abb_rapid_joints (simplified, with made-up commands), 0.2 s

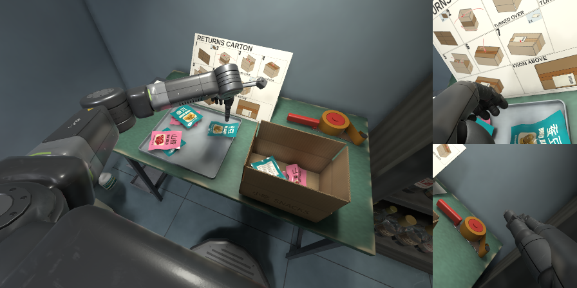R joints 33 99 -36 125 71 -32 29, 427 -363 1041, 27 8 -96, 93 25 28, 30, tips 56 104 75, 27 144 97, 4 154 102, -17 145 98, -40 123 85. L joints 66 34 -71 91 34 -88 80, 568 200 898, -2 0 -100, -88 -48 2, 77, tips 14 0 124, 22 -93 126, 4 -91 126, -13 -92 122, -29 -92 108. Torso joints 319. Base. Head 22 53. Camera 71 27 1401, 54 23 -81, 38 -92 -1
T_ROB_R: MoveAbsJ [33.0,98.7,-36.4,125.0,70.7,-31.8,28.7], v10, fine, tool0;
T_ROB_R: g_MoveTo 30.0;
T_ROB_R: Set_thumb [55.7,103.7,74.7];
T_ROB_R: Set_index [26.5,143.9,96.8];
T_ROB_R: Set_middle [4.3,153.6,102.0];
T_ROB_R: Set_ring [-17.4,144.8,97.6];
T_ROB_R: Set_little [-39.6,122.5,84.9];
T_ROB_L: MoveAbsJ [66.0,34.3,-71.5,90.6,33.8,-88.2,80.4], v10, fine, tool0;
T_ROB_L: g_MoveTo 77.2;
T_ROB_L: Set_thumb [14.2,0.4,124.5];
T_ROB_L: Set_index [21.9,-92.8,126.3];
T_ROB_L: Set_middle [3.6,-90.7,125.9];
T_ROB_L: Set_ring [-13.0,-92.3,122.4];
T_ROB_L: Set_little [-28.9,-92.4,108.1];
Set_torso [318.9];
Set_base [0.0,0.0,0.0];
Set_head [22.4,53.0];

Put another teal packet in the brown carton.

T_ROB_R: g_MoveTo 29.7;
T_ROB_R: Set_ring [-17.4,144.9,97.5];
T_ROB_L: MoveAbsJ [64.9,35.4,-71.5,90.7,33.9,-84.6,78.2], v50, fine, tool0;
T_ROB_L: g_MoveTo 82.1;
T_ROB_L: Set_thumb [15.2,2.0,124.4];
T_ROB_L: Set_index [21.2,-95.3,125.9];
T_ROB_L: Set_middle [4.0,-95.4,125.3];
T_ROB_L: Set_ring [-12.7,-96.0,121.9];
T_ROB_L: Set_little [-28.0,-95.7,107.0];
Set_base [-0.1,-0.1,0.0];
Set_head [22.4,52.9];
